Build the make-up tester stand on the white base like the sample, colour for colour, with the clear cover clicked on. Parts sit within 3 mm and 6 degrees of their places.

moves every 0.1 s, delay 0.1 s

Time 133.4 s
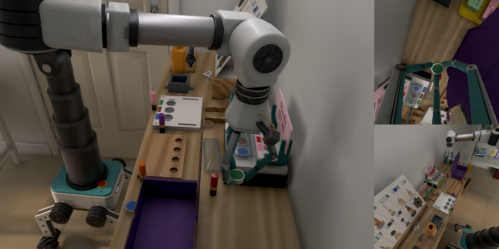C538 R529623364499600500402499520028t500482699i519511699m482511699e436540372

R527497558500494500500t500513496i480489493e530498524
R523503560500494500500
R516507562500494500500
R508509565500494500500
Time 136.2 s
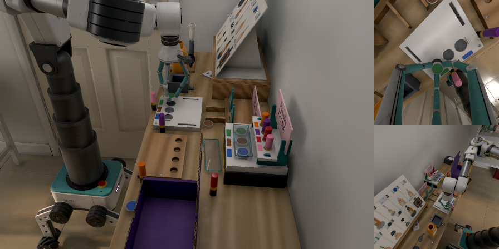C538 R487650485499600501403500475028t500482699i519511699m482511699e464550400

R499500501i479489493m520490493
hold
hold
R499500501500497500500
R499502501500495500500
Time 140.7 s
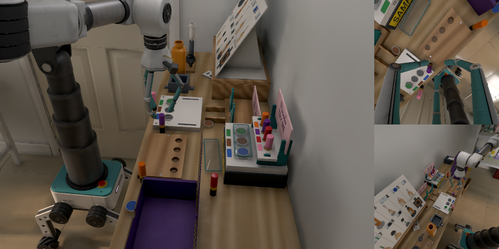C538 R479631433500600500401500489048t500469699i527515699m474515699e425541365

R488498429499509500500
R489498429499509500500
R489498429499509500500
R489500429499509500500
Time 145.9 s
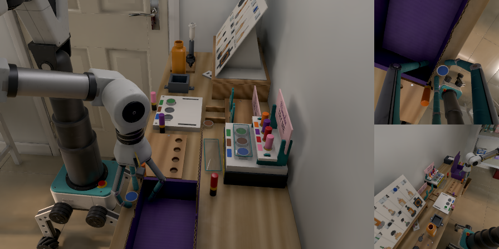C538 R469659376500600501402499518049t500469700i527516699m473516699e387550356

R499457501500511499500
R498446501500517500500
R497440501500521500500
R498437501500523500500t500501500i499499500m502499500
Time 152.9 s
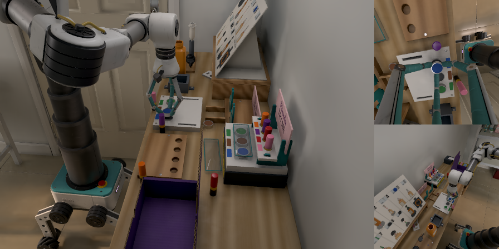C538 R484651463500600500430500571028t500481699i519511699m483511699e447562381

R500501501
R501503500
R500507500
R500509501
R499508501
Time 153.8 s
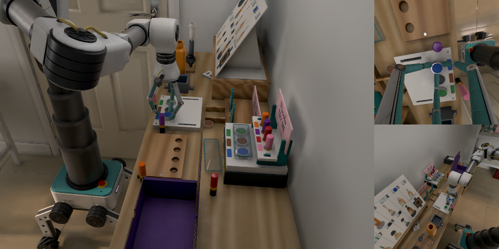C538 R485654462500600500430500571028t500481699i519511699m483511699e446563382

hold
Rt500506498i490493497m509495497
Rt500501500i500500501m500500501
Rt500499500i501501500m499500500
Rt500499500i501501500m499501500
Rt500498500i501500499m499501499
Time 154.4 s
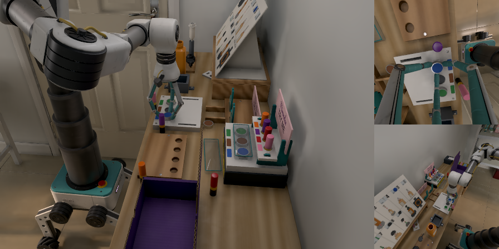C538 R485655462500600500430500571031t500480699i521512700m481512700e446564382

hold
Rm499500500
Rt500498500
R500493501500498500500t500497500m499500500e499493498
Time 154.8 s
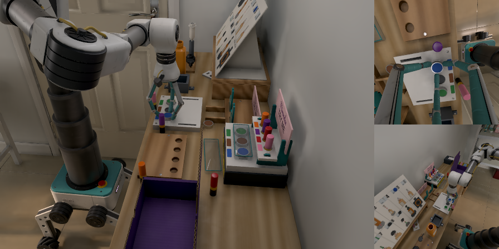C538 R485654462500600500430500571034t500478699i521513699m480512699e446564382

R501483501500496500500m499500500
R506476500500492500500t500505501i496498501m504498501
R513476499500486500500t500511501i492495501m509495501
R519481497500480500500t500506500i495497500m504497500
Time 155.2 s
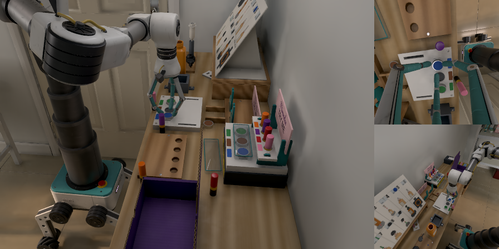C538 R486650462500600500426500567030t500479700i519511700m481511700e447561381

R523487497500477500500t500505498i493496498m507495498
R524491497500476500500t500502500i498499500m502498500
R524493497500476500500t500503499i497498499m503498499
R525495497500476500500t500508498i491495497m509495497
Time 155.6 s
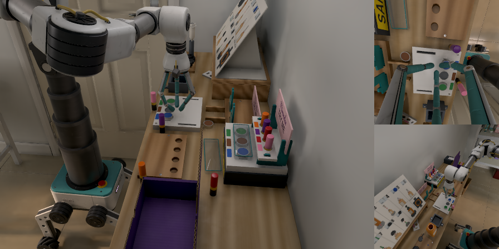C538 R493646461500600500411500546015t500486699i513507699m488506699e448557382

R525495497500476500500t500500501i499499501m500500501
R524496497500476500500t500501500i498499500m502499500
R524496497500475500500t500496501i504502502m495503502e506493505
R524496497500475499500m497502501e507494507
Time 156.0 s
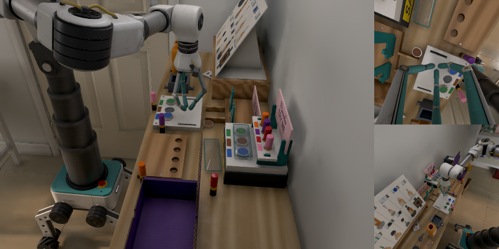C538 R502644460499600500402499520008t500489699i509505698m491505698e451555385

R525496496500476499500t500498501e507493507
R524496497500476499500
R524497497500476500500
R524499497500476500500
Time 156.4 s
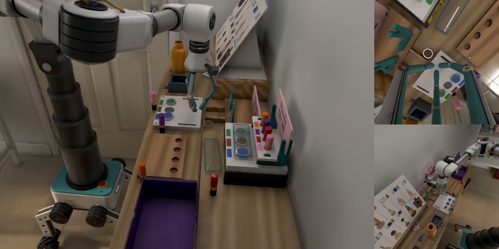C538 R510644458500600500400500492013t500487699i511506699m488506700e454553387

R524502497500476499500
R520507498500479499500
R515511498500483499500
R509511499500489500500
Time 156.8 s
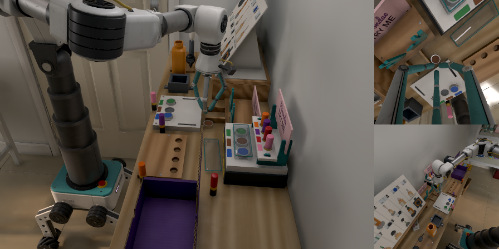C538 R518645457500600501406500467013t500487700i511506699m488506700e456553390

R504507500
hold
R499500501499499499500
hold
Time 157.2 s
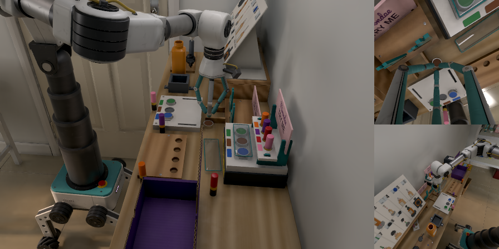C538 R520648456499600501408500460013t500487700i511506699m488506700e457554392

hold
R499499501500500500500
hold
R499500501
R499505501
R499511501
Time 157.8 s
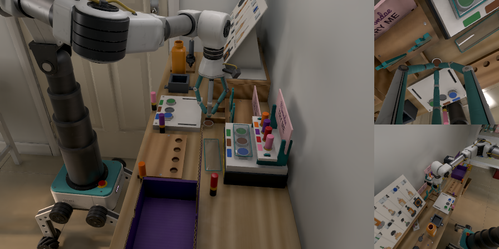C538 R519648456500600500408500460013t500487700i511506699m488506700e457555392

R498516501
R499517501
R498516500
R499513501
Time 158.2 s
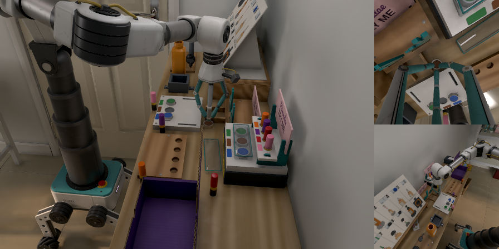C538 R519652456500600500408500460013t500487700i511506699m488506700e458557392

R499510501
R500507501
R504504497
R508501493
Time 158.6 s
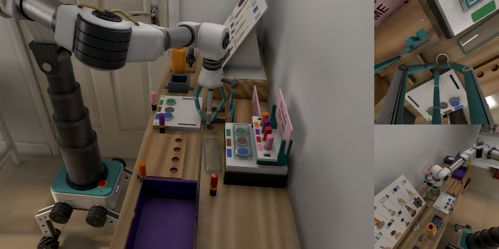C538 R519656456500600500408500460013t500487700i511506699m488506700e458559393

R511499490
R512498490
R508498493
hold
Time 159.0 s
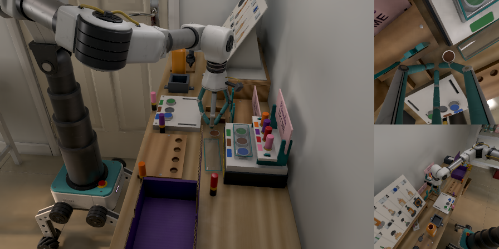C538 R523657453499600500408500460013t500487700i511506699m488506700e458559393

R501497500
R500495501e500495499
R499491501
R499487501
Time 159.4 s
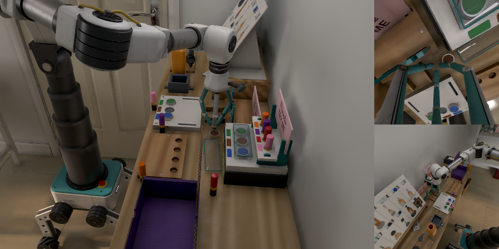C538 R524657452500600500408500460013t500487700i511506699m488506700e458559393

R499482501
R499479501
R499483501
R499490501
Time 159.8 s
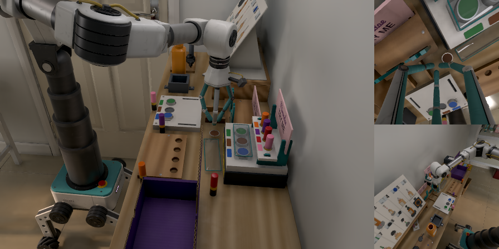C538 R524652452500600500408500460013t500487700i511506699m488506700e458556392

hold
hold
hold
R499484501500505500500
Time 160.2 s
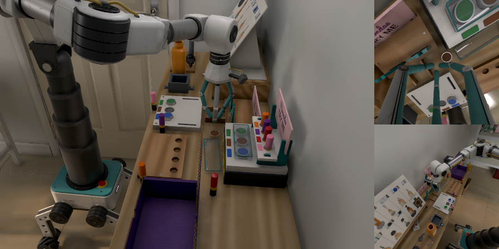C538 R524650452500600500408500460013t500487700i511506699m488506700e458555392

R499469500500510500500
R499454496500516500500
R498450492500519500500t500497500i503502500m498502500e493477490
R497466487500522500500t500492500i508504500m493504500e493483490
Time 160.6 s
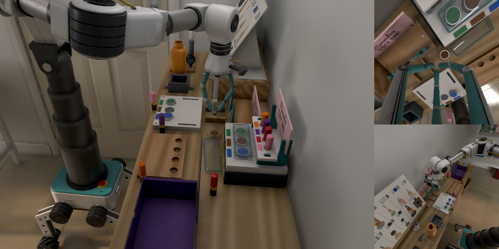C538 R524640451500600500404500471014t500486700i511506699m488507700e457552391

R497489483500523500500t500487500i512507500m489507500
R497520483499524500500t500489500m490505500
R498542485500523500500m494503500
R498554490499522501500
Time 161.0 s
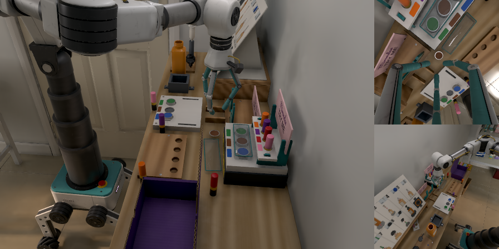C538 R523638446500600500400500497041t500472700i523513700m477513700e454549387

R498554495500519500500
R499544499500513500500
R499532500t500503500i497499500m503499500e501514504
R499519501t500505500i496498500m505497500
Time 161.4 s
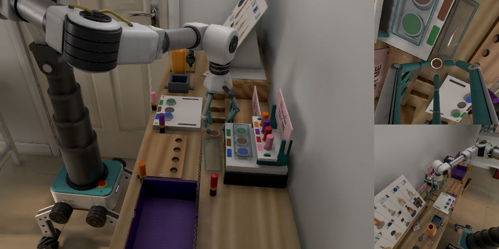C538 R523653444499600500401499516043t500472700i524514700m476514700e454558388

R499509501t500505500i496497500
Rt500505500i496497500m505497500
Rt500505500i496497500m505497500
Rt500500499i500500499m505497500
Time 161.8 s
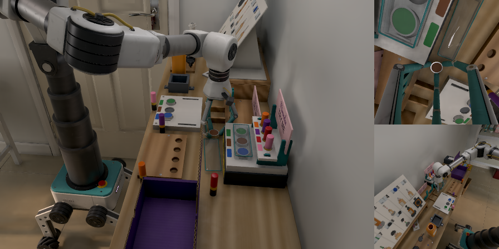C538 R523659444500600500402499518031t500478700i520512700m482510700e454559389

Rt500504499i496497499m504498499
Rt500510497i488493496m510494496
Rt500513497i484491495m513493495
R499499501m513492495
Rt500511497
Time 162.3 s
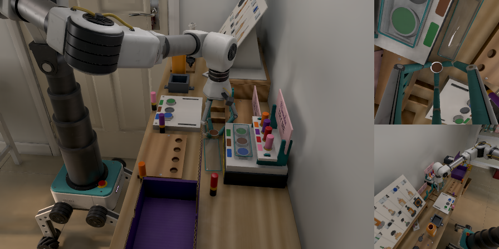C538 R523659444500600500402499518028t500479699i519511699m484510700e454559389

hold
hold
R499499500
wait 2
R498487502
R495475504
R488463511500499500500
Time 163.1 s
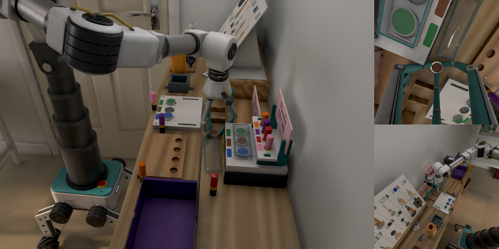C538 R523657444500600500402499518028t500479699i519511699m484509700e454559388

R478461518499497500500i486490495
R467468527499496500500
R457478534499495500500
R452487539500494500500e497494496
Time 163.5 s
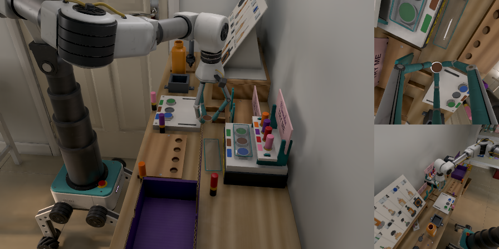C538 R516646450500600500401500515028t500479699i519511699m484509700e453554386

R449493541500494500500
R448497542500493501500
R448500543500493501500
R451504541500494501500
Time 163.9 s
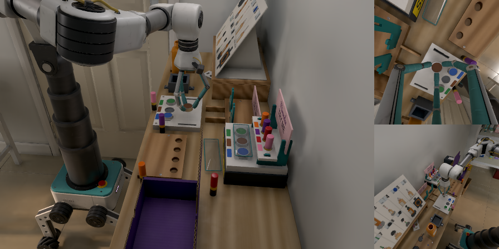C538 R499644463500600500400500508028t500479699i519511699m484509700e453553386

R455510537501495501500
R467516526501496500500
R479519516
R490515508
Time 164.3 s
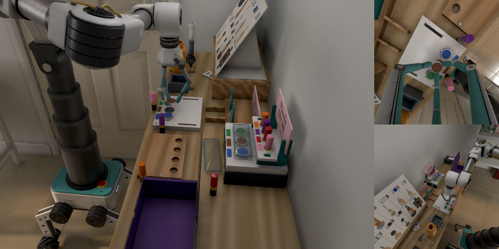C538 R486647474500600500400500502028t500479699i519511699m484509700e455557389

R496508503500499501500
hold
hold
R499499501500500500500
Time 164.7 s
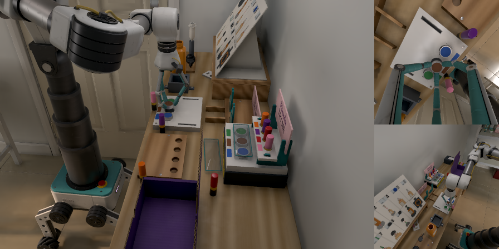C538 R485651475499600500400499501028t500479699i519511699m484509700e456559390

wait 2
R500501501
R501502500500500499500
R501504500
R501505500
R500507500
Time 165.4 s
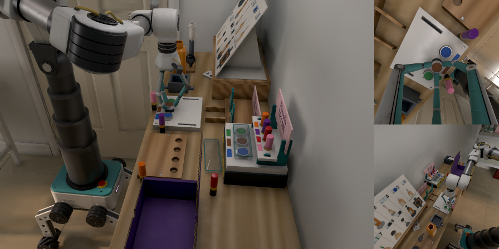C538 R485651475500600500400500501028t500479699i519511699m484509700e455560390

R500507501
R499506501i487489495m513493495
hold
hold
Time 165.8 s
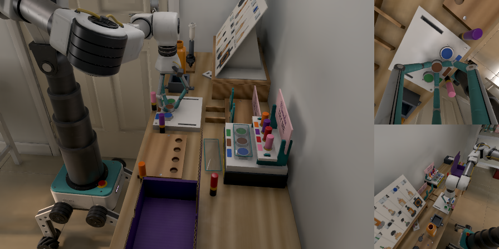C538 R485654475500600500400500501028t500479699i519511699m484510699e455561390

R499500501
Ri485491495m512492495
hold
hold
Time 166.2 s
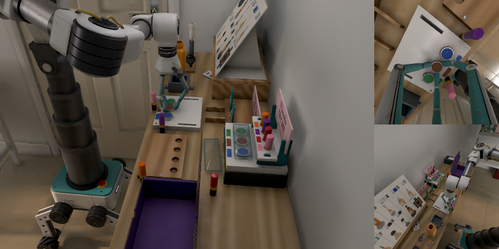C538 R485655475500600500400500501028t500479699i520510699m485510699e455562390

Rt500508498i489493497m509494497
Rt500503499i496497499m503498499
Rt500499500i501500500m500501500
Rt500499500i501500500m499501500
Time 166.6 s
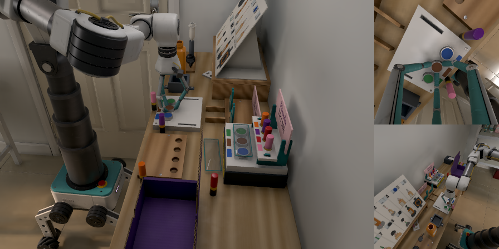C538 R485655475500600500400500501030t500478699i520511700m484510699e455562390

Rt500498500i501501500m499501500
Rt500498500i502501500m498501500
Rt500497500i503502500m497501500
Ri502501500m495502500
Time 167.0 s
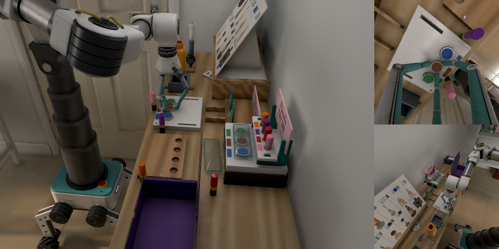C538 R485655475500600500400500501034t500476699i522512700m482511699e455562390

hold
Rm498501500
R499497501
R499486500500502500500i499500500
R500473499500503500500m499500500
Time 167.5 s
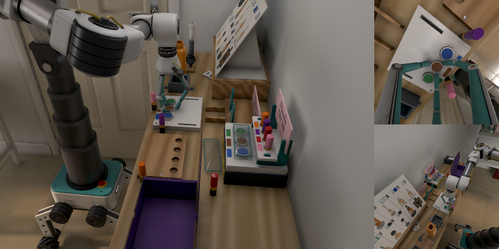C538 R485654475500600500400500501040t500474699i524513700m478513699e455562390

R503460493500507501500e496476492
R506454485499511501500t500497500i502501500m497501500e492471487
R510458475499516502500t500492500i507504500m493504500e486472481
R514467467499519503500t500487500i511507500m489507500
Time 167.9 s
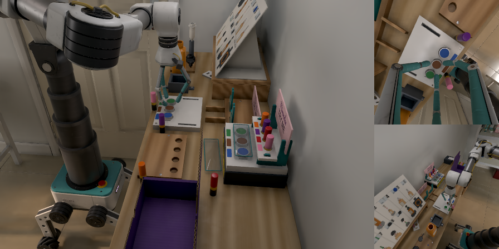C538 R486644472500600500400500507041t500473699i523513700m476514699e454555388

R517479460500521503500t500484500i514508500m486508500
R519488457499522503500t500484500i515509500m485508500
R519496455499523503500t500484500i515509500m485508500
R519500455499524503500t500484500i515509499m485509500
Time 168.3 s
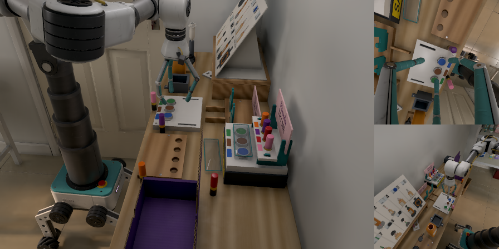C538 R490636462497600500404497526073t500456700i537521700m463521700e448550381

R519503455498524503500t500484500i515508499m486509500
R519505455498524503500t500484500i515508500m486509500
R519507455498523503500t500484500i514508500m486508500
R519507455498523503500t500484500i514508500m485508500e490499492
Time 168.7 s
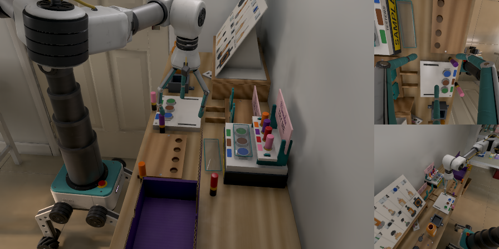C538 R497636445493600501416494554124t500431700i560534700m441534700e443550377

R518507455497523503500t500484500i514508500m485508500
R519508455497523503500t500484500i514509500m486508500
R518512457497523503500t500489500i509506500
R517519460497521503500m496502500
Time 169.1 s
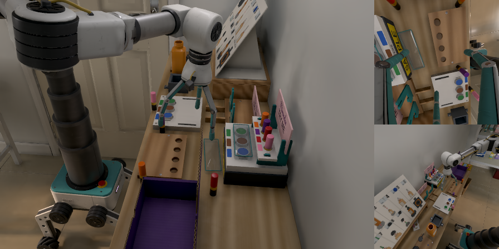C538 R504639430489599501434492574170t500408700i579546700m420546700e440550374

R512523470497516502500i501500500
R507524482498511501500
R503516492
R501508498
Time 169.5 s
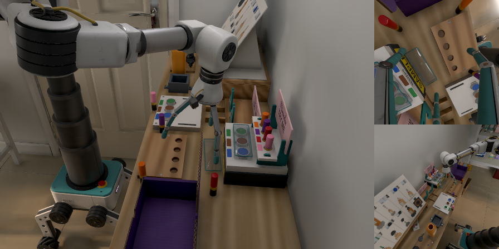C538 R508646418486599501450492587175t500403700i584548700m416548700e440553375

R500502501
hold
hold
hold
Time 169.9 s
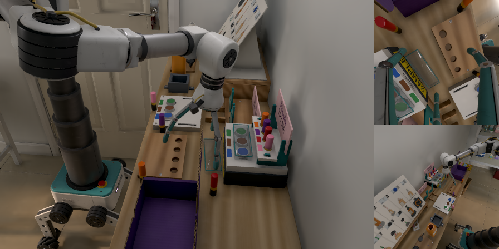C538 R509649417486599501452493588175t500403700i584548700m416548700e440554375

R499508501
R500517501499500500500
R500523501
R500521501t500503500i497499500m503499500e505507505
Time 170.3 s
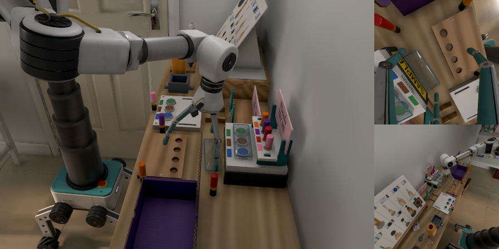C538 R509652417486599500452493588175t500403700i584548700m416548700e440555375

R499514501t500509500i493496500m507496500
R499507501t500503501i498499501m502499501
Rt500508502i490494503m510494503
Rt500503499i497498499m503498499
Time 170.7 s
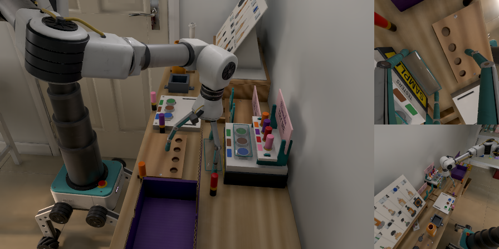C538 R509657417486599500452493588170t500409701i579546700m421546701e441557376

Rt500498498i500500498m497502498
Rt500495499i501501498m494502499
Rt500509502i491495502m510493503
Rt500520503i479488504m524486504
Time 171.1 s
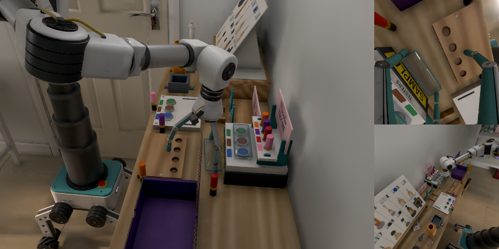C538 R509657417486599500452493588167t500408699i574543700m420546700e441557376

Rt500499499i502501499m498502499
Rt500504501i499499500m502492502
R497499503t500512503i491494501m512484504
R493499506t500519504i477487502m525482505
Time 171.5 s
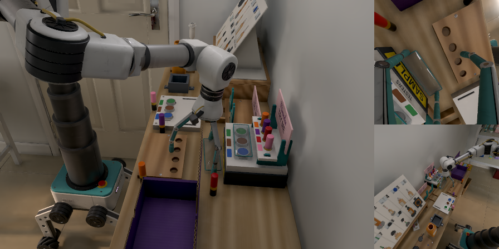C538 R509657417486599500452493588156t500413700i568539701m424545700e441557376

R490499509t500519503i482490501m525482504
R487498511t500519502m521480503
R487499512t500513502i505504499m510480502
R487499512t500509502i513509499m503481502
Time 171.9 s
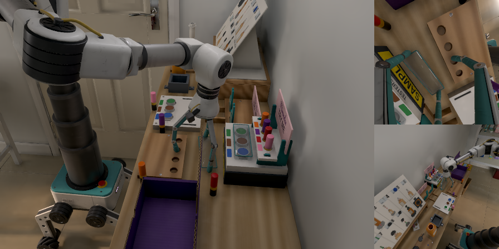C538 R506657420486599500452494588134t500416700i545526703m430548701e441557376

R487499512t501506501i513507498m502485501
R487498511t500505501i510505499m504490502
R489498509t500503500i501500500m504496501
Rt500501500i493497501m503501500
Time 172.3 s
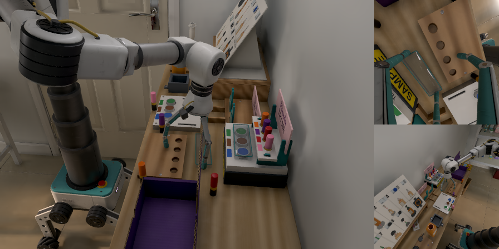C538 R502657423486599500452494588150t500414700i561535701m423544699e439557375

Rt500500501i493497501m502502501
R499499502t500499501i497499501m500501501
Rt500498501i502501501m499500501
Rt500498500i503501500m498500500
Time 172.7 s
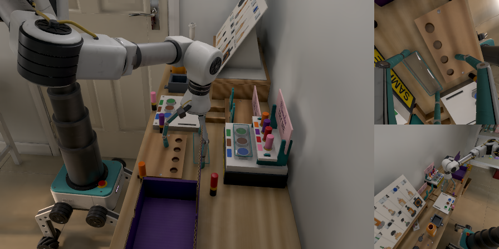C538 R501657424486599500452494588147t500413700i555532703m424547700e439557375

Rt500492500i514508499m495502500
Ri523513498m495501500
Ri522512498m496500500
Ri513507498
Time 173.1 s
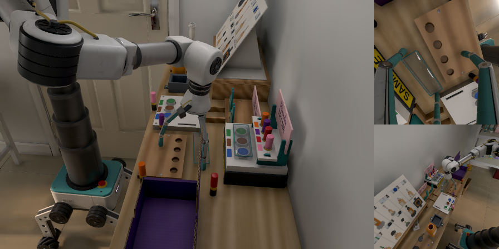C538 R501657424486599500452493588172t500405700i575544702m418549700e439557375

Rt500499500
Rt500499499
Ri501500499
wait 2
R499490501500502500500
R499481501499505500500
